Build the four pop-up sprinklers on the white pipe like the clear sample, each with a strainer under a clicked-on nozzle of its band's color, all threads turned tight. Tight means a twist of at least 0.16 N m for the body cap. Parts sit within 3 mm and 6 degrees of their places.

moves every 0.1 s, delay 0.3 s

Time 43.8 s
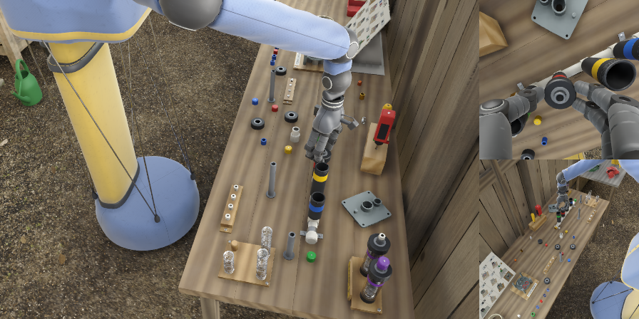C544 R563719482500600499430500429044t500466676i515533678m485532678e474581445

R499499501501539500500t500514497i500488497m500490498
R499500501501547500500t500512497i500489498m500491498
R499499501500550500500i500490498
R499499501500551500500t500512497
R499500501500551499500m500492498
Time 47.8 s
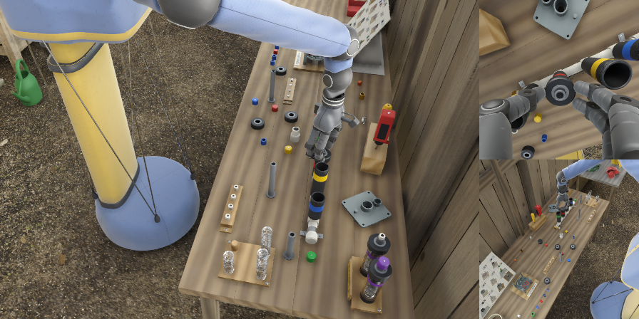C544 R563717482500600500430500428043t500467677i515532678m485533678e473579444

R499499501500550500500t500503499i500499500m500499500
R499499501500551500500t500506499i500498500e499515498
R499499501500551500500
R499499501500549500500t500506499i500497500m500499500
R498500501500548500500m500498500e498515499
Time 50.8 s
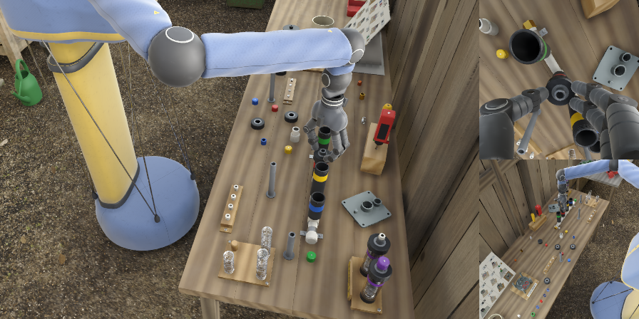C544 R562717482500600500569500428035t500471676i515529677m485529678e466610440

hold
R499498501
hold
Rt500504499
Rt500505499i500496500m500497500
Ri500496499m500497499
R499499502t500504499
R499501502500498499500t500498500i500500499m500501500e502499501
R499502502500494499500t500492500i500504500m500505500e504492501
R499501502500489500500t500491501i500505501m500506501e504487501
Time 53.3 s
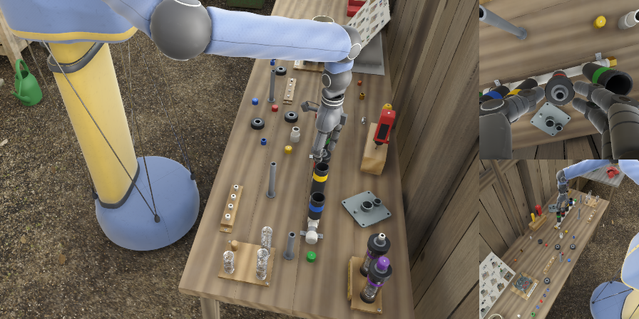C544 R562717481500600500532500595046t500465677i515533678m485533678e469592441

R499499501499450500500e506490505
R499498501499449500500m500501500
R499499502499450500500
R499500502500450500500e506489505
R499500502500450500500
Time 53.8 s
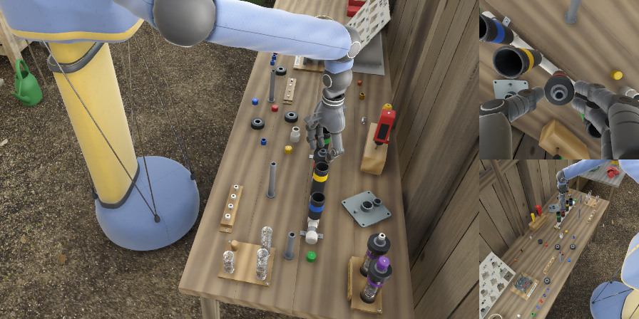C544 R563717481500600500443500582046t500465677i515534678m485533678e471585442

R500498501499450500500
R499499502499450500500
R499497502500450500500e505486506
R499496502500450500500
R499496502499450500500
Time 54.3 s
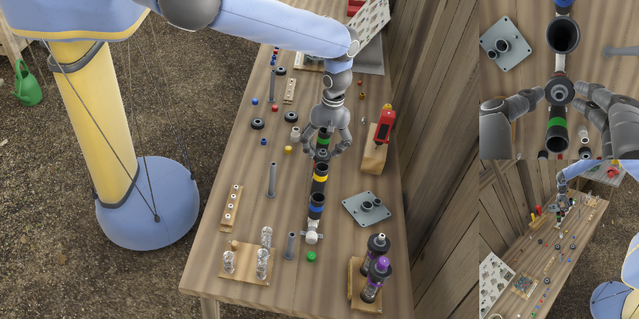C544 R563718482500600500400500503046t500465677i515534678m485533678e474579445

R499497501499450499500
R499498501500450500500e508488509
R498498501500449500500
R499498502499452500500
R498500501499461500500e502502502
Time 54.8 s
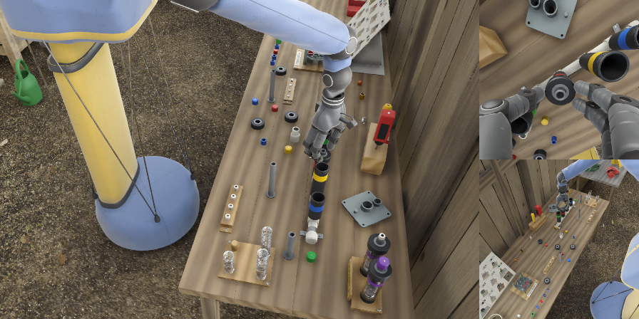C544 R563717482500600500432500427046t500465677i515534678m485533678e476572447

R500499502500472500500e499512497
R498500500500486500500
R499499501500496500500
hold
hold
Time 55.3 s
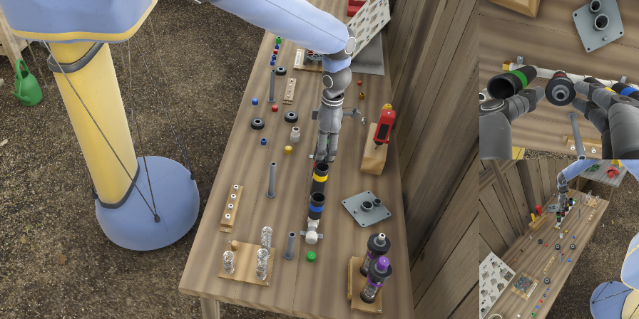C544 R563717482500600500496500400046t500465677i515534678m485533678e477569449

R499498501500502500500t500505500i500495500m500499500e500511498
R499498501500505500500e497514495
R499499501500514500500t500505500i500495500e496520493
R499498501500523500500t500501500i500499500
R499499501500535500500t500503499i500497499m500497499
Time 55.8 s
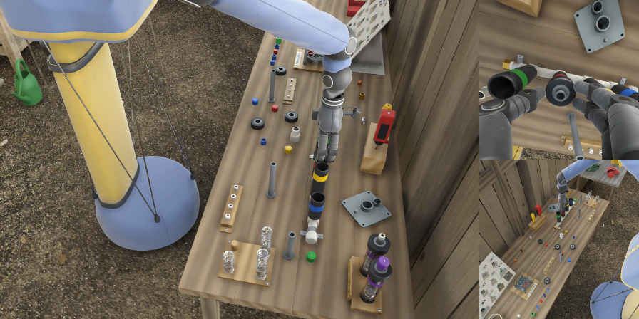C544 R562718482500600500493500400042t500468677i515531678m485533678e476571448

R499500501500545500500t500504499i500497499m500496499
R499500501500549500500t500505499i500496499m500495499
R499499501500550500500e497516496
R499499502501550499500m500498500
R498499502501550500500
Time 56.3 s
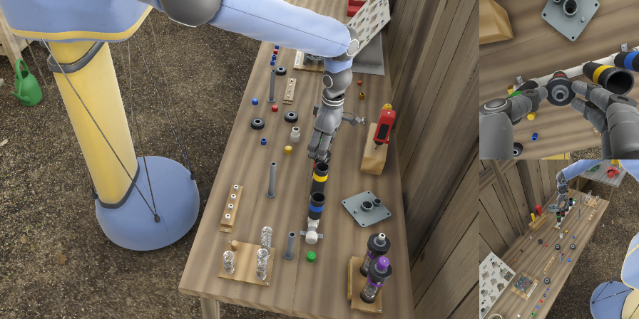C544 R563717482500600500432500426038t500470676i515529678m485530678e474580444

R498500501500548500500t500505499m500498500e500512499
R499500501500546500500e502506501
R499500502500545500500
R498500502501546500500
R498500501501548500500e498515498
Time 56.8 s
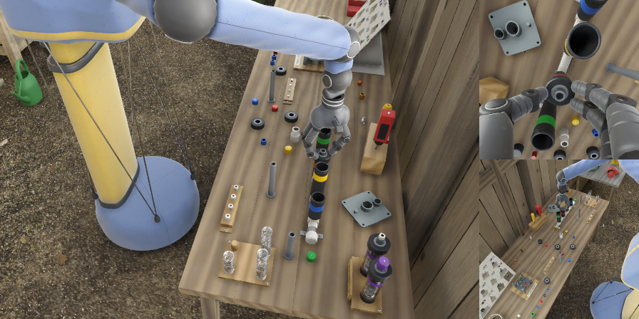C544 R563717481500600500400500507036t500471677i515529678m485530678e472585443

R498500501501550500500
R498500502500550500500
R498500502500549500500e499513500
R498500502501549500500
R498500502501550500500i500497500
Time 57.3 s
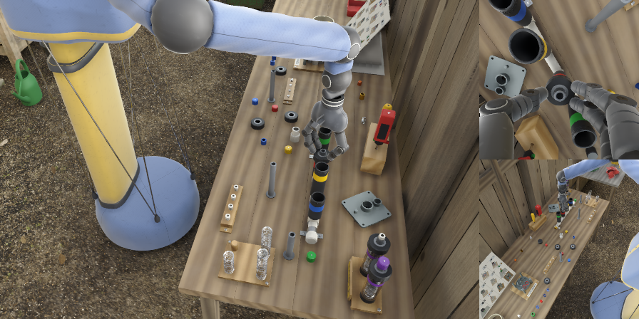C544 R563717481500600500436500577036t500470677i515528678m485529678e470590441

R498501502501550500500m500498500e499513500
R498500502501550500500
R498500503501550500500
R499501503501549500500
R499501502501550500500e502511502
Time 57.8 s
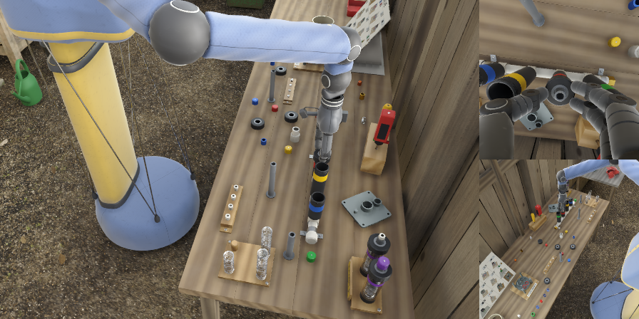C544 R562717481501600500532500595035t500471676i515528678m485529678e468597440

R499500503501550500500
R499500503500549500500
R499501502500549500500
R499501503501550500500m500498499e499511501
R499500503501550500500
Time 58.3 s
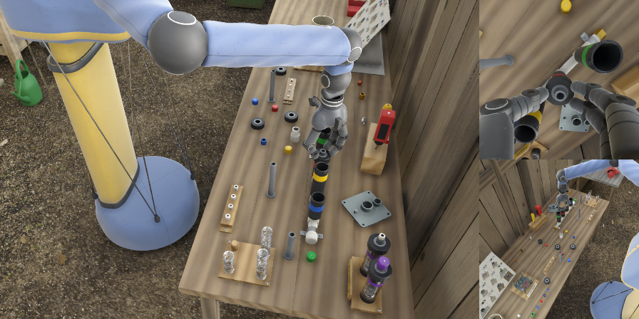C544 R562718481500600500595500532035t500471676i515528678m485529678e467603440

R499501502500550500500
R500501502500550500500
R500501502500545499500e499509501
R499500502500527499500
hold
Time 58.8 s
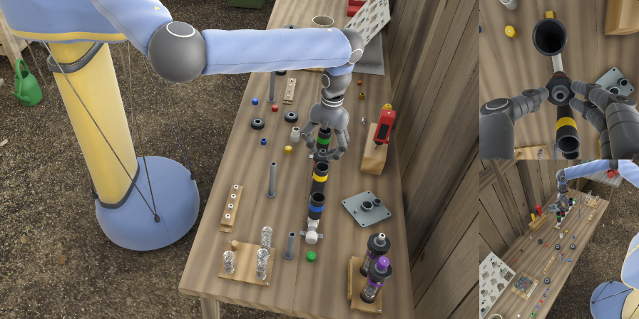C544 R562718482500600500582500443035t500471676i515528678m485529678e466608440

R499500501500501500500
hold
R499498501
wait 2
Rt500504499i500495499m500498500
R499498501500500500500
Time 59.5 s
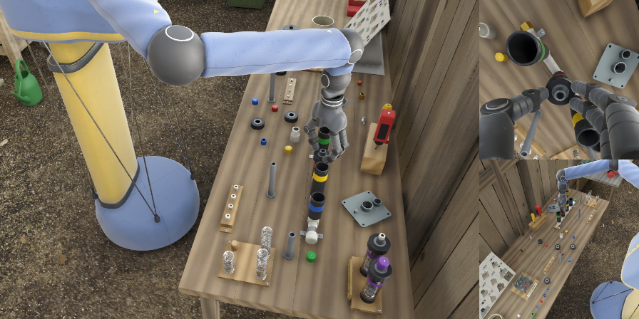C544 R562718482500600500566500425034t500472676i515529678m485528677e466609440

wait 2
Rt500505499m500497500
Ri500494498m500497499
R499500502500499500500t500503499i500496499m500498499
R499501502500498500500t500497500i500500499m500502500e503498502
R499501502499493500500t500492501i500504500m500505501e504494502
R499501502499487500500t500491501i500505500m500506501
R499501501500481500500t500491501i500506500
R500499501500476500500m500503500
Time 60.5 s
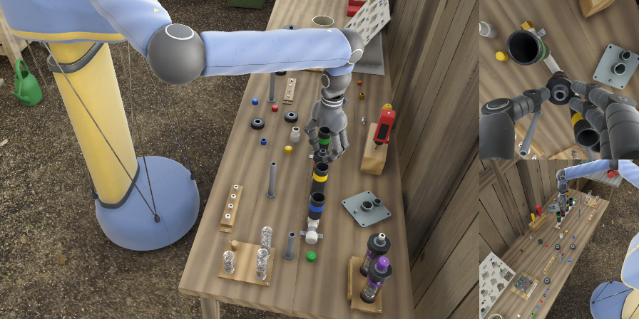C544 R562718482500600500570500428035t500472676i515529678m485529678e466607440

R499498501500468500500t500499500i500502500
R499498502499459500500i500499500e502492501
R499497501499453500500i500499500
R499496501499451500500m500499500
R499496501500450500500
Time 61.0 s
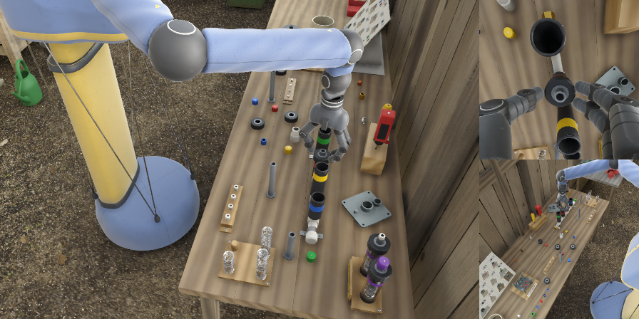C544 R562718482500600500596500473048t500464677i515534678m485534678e467604440

R499496501500449500500e505489502
R499496501499450500500
R500496501499450500500
R499498501499450500500
R500498501500450500500e505491503
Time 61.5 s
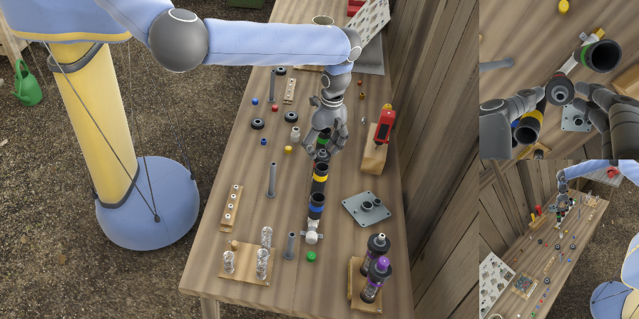C544 R562717481500600500579500561047t500464677i515534678m485533678e468598440

R499498502500450500500
R500498501499450500500
R499498501499450500500e506490504
R500499502499450500500m500501500
R500498502499449500500
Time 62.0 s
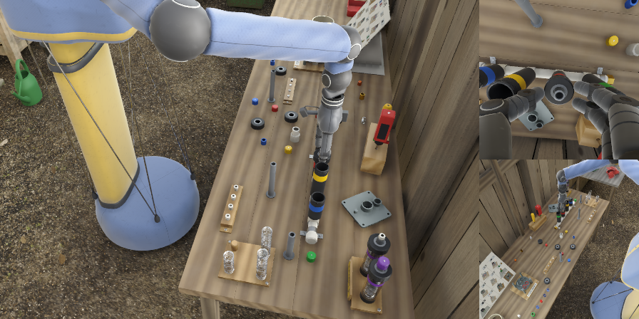C544 R563717481500600500497500600046t500464677i515533678m485533678e469593440

R499499501499450500500e505492504
R499500501500450500500
R499502501500450500500e506490505
R499501502499450500500
R500499502499450500500
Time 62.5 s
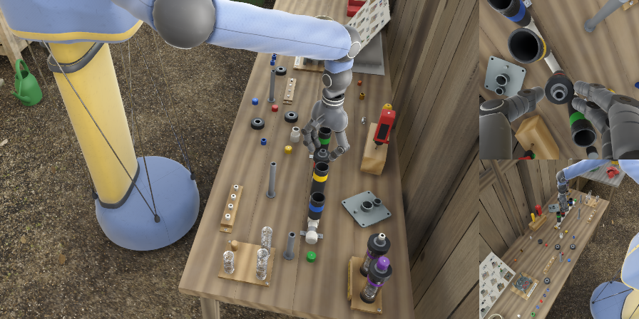C544 R563717481500600500418500557046t500464677i515533678m485533678e471587442

R499497502499450500500
R499494501500450500500e505486505
R498494502500450500500e505483506
R499496502500449499500e506484507
R498498502499449500500e506488507
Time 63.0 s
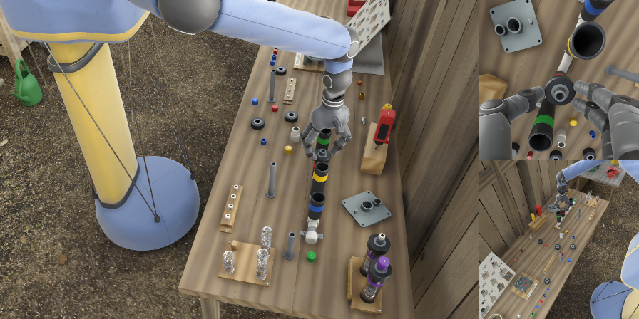C544 R563718482500600500405500468046t500464677i515533678m485533678e474580445

R500497501499450500500
R499499501499453500500
R499501501500462500500e502505501
R499502501500472500500e498515496
R498502501500486500500
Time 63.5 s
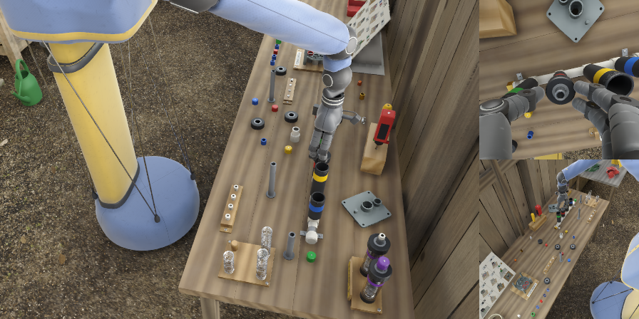C544 R563717482500600500468500405046t500464677i515533678m485533678e476571448

hold
hold
hold
R499498501500502500500t500505500i500496500
R499499501500505500500
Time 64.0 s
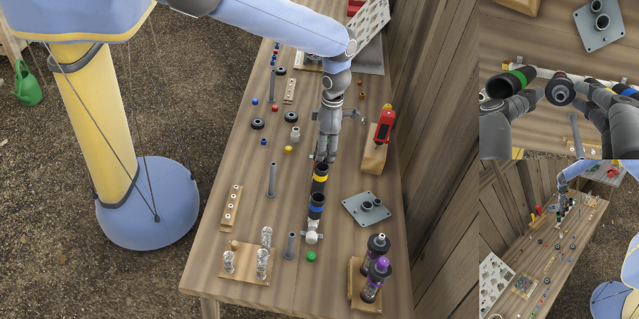C544 R563718482500600500493500400046t500464677i515533678m485533678e475574447

R499499501500513500500t500505500i500495500
R499499501500524500500t500505500i500501500
R499499501500537500500t500502499i500498499m500497499
R499499501500546500500t500504498i500496499m500496499
R499499500500550500500m500496499
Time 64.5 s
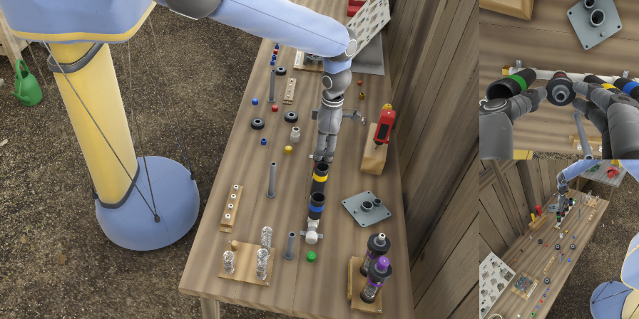C544 R563718482500600500474500404041t500469677i515531678m485534678e475576446

R499499500500552500500t500504499i500496500m500497500
R499499501501551500500e497515496
R499500501501550499500m500498500
R499500501500549500500t500504500
R498500501500550500500i500497500m500498500
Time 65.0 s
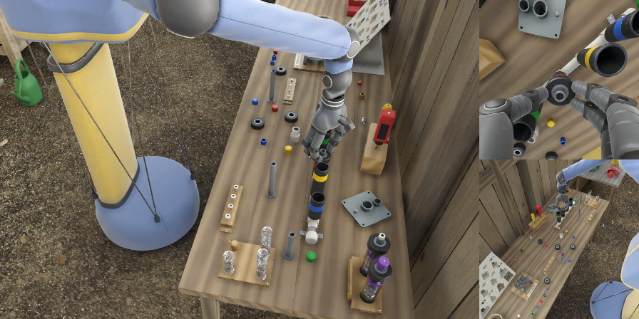C544 R563718482500600500408500462036t500471676i515529678m485530678e472584443

R499500501500550500500i500497499e500515499
R499500501501549500500t500504499
R498500501501549500500i500497499
R498500501500549500500e499514500
R498501501500550500500t500505499i500497500m500498500
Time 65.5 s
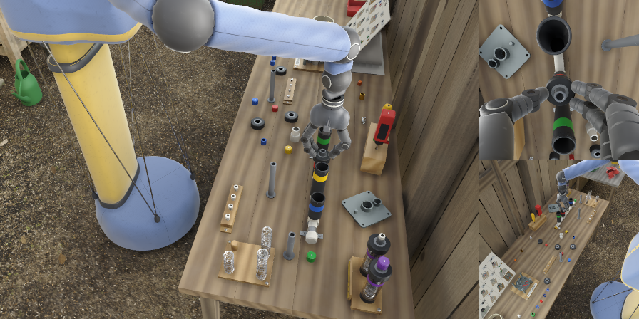C544 R563718481500600500414500550035t500471676i515529678m485529678e470591441

R498501502501549500500e501512501
R498501502501549500500
R498501501501549500500i500497499m500498499
R498501502501549500500t500504499i500496499
R498501502500549500500e499513501
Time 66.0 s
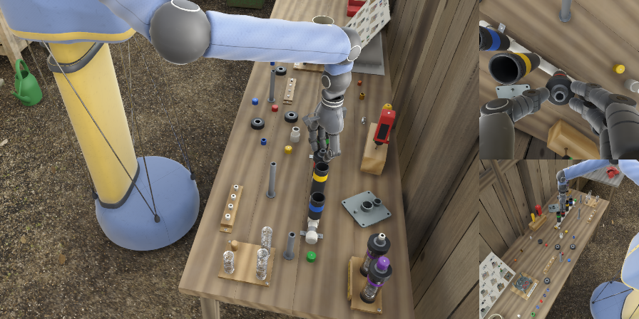C544 R563718481500600500488500599033t500473676i515528678m485528678e468597440

R498501502500549500500
R498501503501549500500e500509501
R498501502501550500500
R499501502501549500500
R499501503501549500500
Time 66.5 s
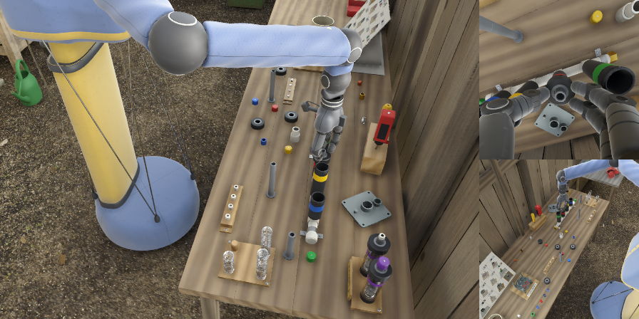C544 R562718481500600500571500570032t500473676i515528678m485528677e467602440

R499501503501549500500
R499501503500549500500e500510502
R499501502500549500500
R499501502500549500500
R499501502500549499500e499509501
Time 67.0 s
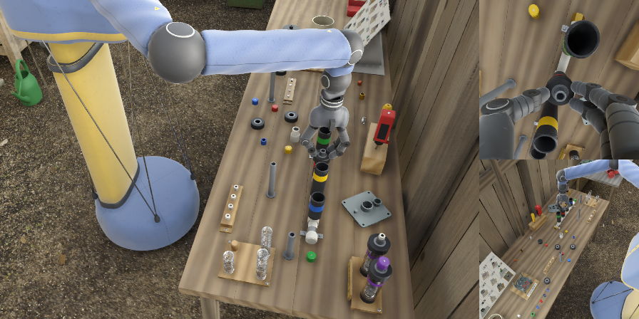C544 R562718481500600500600500495032t500473676i515528678m485528677e466607440

R499501502500537499500
R499501502500517500500
R499501502500504500500
Rt500505499i500495499m500497500
R499498501500500500500
